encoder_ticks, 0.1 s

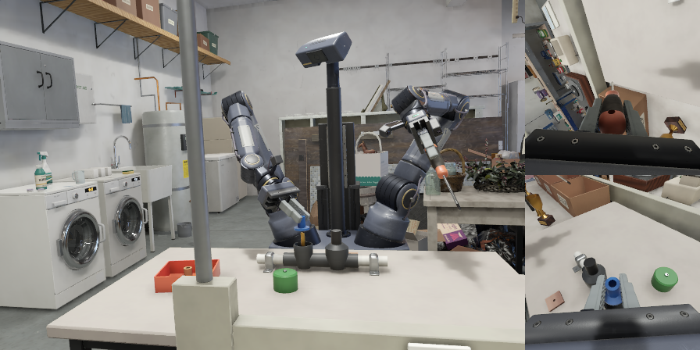R joints 12 5 17 129 65 26 69, 423 -71 142, 48 69 -54, 82 -57 0, 21. L joints -49 -18 -19 115 -61 61 118, 418 261 282, 71 19 -67, -69 31 -65, 32. Torso joints 412. Base. Camera 1521 81 373, -97 -22 -10, -22 97 -5
2190,2110,2247,3511,2784,2345,2828,21,1496,1849,1829,3355,1357,2745,3386,32,412,0,0,2048

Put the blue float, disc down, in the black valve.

2192,2121,2248,3513,2802,2338,2804,17,1496,1849,1829,3355,1356,2745,3386,24,412,0,0,2048
